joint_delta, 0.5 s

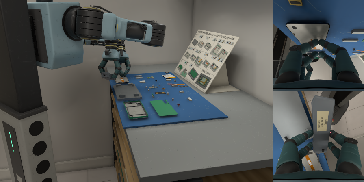R joints 78 21 -89 105 91 -97 -37, 342 -34 73, -23 -11 -97, -53 85 2, 32, tips 19 -19 130, 19 29 131, -19 32 133, -19 -21 131. L joints 67 15 -73 52 -74 88 -7, 499 20 42, -40 -50 -76, 77 -63 1, 0, tips 18 8 130, 19 -6 129, -19 -8 131, -19 9 131. Torso joints 710. Base. Camera -466 -881 401, 72 60 -33, 64 -77 -1

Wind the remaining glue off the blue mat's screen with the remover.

R500503500504502499500484t500513495i500481495m500491499r500508498 L497498499496499499498502t500501501i500497502m500500500r500500500 B500500500
